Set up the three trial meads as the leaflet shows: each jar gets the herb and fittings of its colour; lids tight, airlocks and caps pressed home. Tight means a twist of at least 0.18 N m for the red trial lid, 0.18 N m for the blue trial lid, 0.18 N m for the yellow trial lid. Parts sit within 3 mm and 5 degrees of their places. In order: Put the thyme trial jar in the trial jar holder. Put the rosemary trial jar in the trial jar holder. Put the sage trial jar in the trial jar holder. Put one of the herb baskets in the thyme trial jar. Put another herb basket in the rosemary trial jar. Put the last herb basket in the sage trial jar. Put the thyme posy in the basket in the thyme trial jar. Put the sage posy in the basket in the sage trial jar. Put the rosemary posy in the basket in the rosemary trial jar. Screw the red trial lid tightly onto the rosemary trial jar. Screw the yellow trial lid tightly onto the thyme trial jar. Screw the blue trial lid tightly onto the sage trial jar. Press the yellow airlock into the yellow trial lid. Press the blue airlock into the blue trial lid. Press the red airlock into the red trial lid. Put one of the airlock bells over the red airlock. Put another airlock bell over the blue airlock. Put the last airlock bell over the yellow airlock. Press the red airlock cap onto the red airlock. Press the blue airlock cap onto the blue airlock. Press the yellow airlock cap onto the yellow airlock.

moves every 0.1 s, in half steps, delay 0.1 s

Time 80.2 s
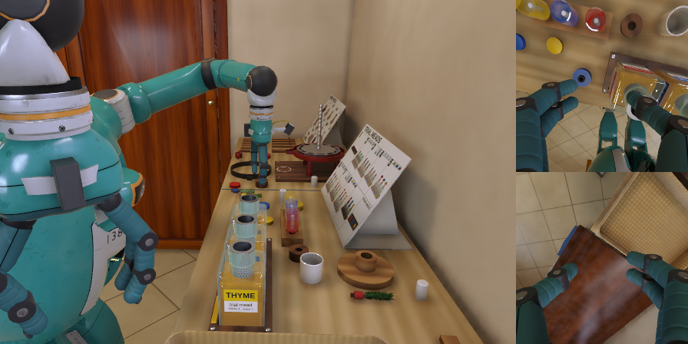C520 R463555315501600500578500562057t500462645i512537646m488537647e396520288 L501584479499600505513505401058t500538645i512464646m488464647e458527539

L518526606502504500500
L518528604502504498500e454504538
L518528604502504498500e454502534
L516528603502504498500e460506529
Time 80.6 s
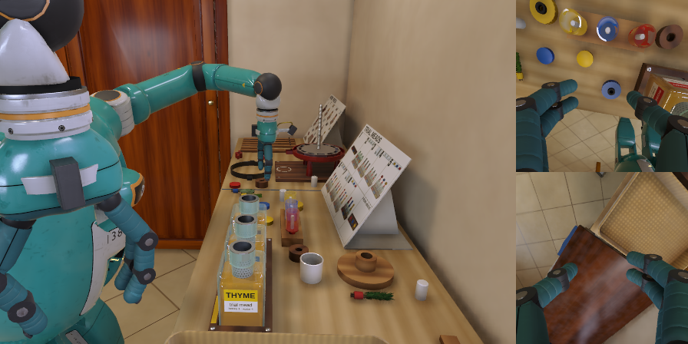C520 R463555315501600500578500562057t500462645i512537646m488537647e396520288 L504589500499600506510506401058t500538645i512464646m488464647e450528546

L516530603502504500500e465506523
L518532604502504500500
L516536601502504498500
L517540599502504498500
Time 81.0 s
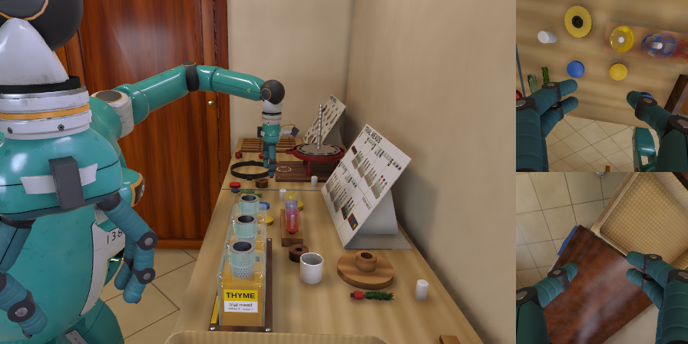C520 R463555315501600500578500562057t500462645i512537646m488537647e396520288 L508597525499600507507507400058t500538645i512464646m488464647e441530552

L516546595502504498500
L514562580
L510572563502504498500
L505572534
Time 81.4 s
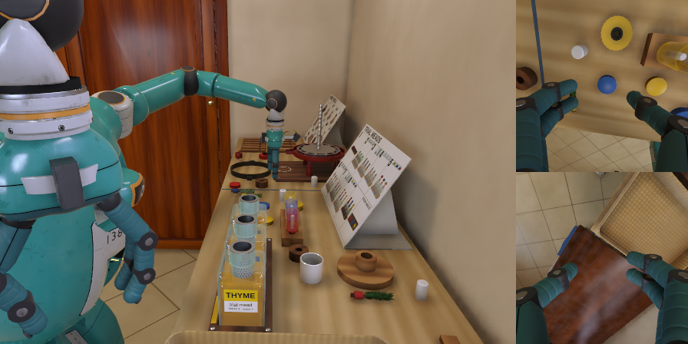C520 R463555315501600500578500562057t500462645i512537646m488537647e396520288 L511606543500600508504508400058t500538645i512464646m488464647e440533553

L502556509
L500530500
hold
hold
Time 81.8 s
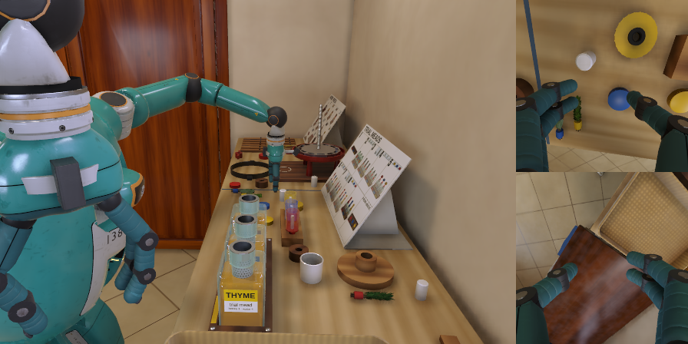C520 R463555315501600500578500562057t500462645i512537646m488537647e396520288 L512618547500600509503509400058t500538645i512463646m488464647e442538553

hold
B496503500
B486511501
B476518501
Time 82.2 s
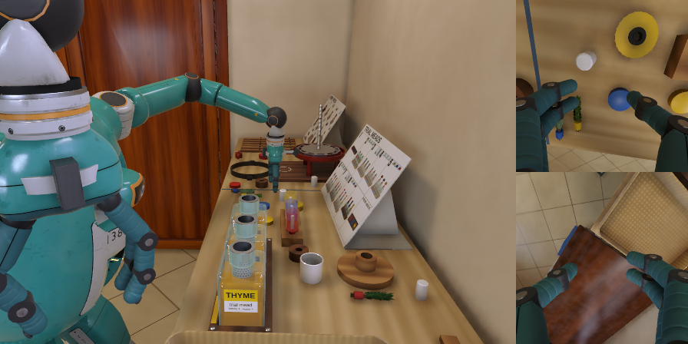C520 R463555315500600500578500562057t500462645i512537646m488537647e396520288 L511618547500600509503509400058t500538645i512463646m488464647e441538554

B472521501
B476519501
B486511500
hold
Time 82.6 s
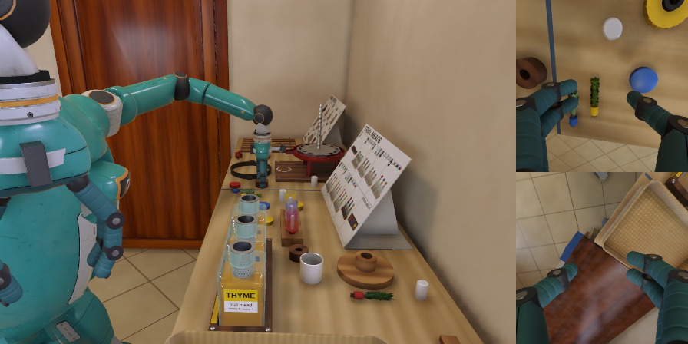C520 R451554325501600499578500562057t500462645i512537646m488537647e386520297 L499618557501600509503509400058t500538645i512463646m488464647e430538562

hold
hold
hold
hold
